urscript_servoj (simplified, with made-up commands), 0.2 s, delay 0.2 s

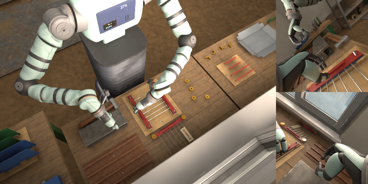R joints 19 59 -29 124 56 -73 78, 440 -229 129, 0 25 -97, 100 2 0, 4, tips 15 27 90, 15 52 92, 6 36 62. L joints 52 22 -63 84 86 -54 -13, 416 -79 50, -5 -12 -99, -10 99 -12, 15, tips 13 -25 104, 20 -53 105, 6 -53 105. Torso joints 251. Base. Camera 709 -263 1001, -37 22 -90, 52 85 0
right: servoj([0.3385, 1.0323, -0.4976, 2.1639, 0.9828, -1.2678, 1.3532])
right: rq_move(242)
right: set_thumb([0.015, 0.027, 0.090])
right: set_index([0.015, 0.052, 0.092])
right: set_middle([0.006, 0.036, 0.062])
left: servoj([0.9135, 0.3854, -1.1012, 1.4599, 1.5095, -0.9417, -0.2315])
left: rq_move(206)
left: set_thumb([0.013, -0.025, 0.104])
left: set_index([0.020, -0.053, 0.105])
left: set_middle([0.006, -0.053, 0.105])
set_torso([0.251])
set_base([0.000, 0.000, 0.0000])

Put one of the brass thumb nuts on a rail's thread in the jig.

right: servoj([0.3361, 1.0305, -0.4985, 2.1618, 0.9787, -1.2644, 1.3509])
left: servoj([0.9238, 0.3904, -1.0997, 1.4722, 1.5211, -0.9540, -0.2212])
left: rq_move(207)
left: set_index([0.019, -0.053, 0.105])
left: set_middle([0.005, -0.053, 0.105])
set_base([0.000, 0.000, 0.0002])
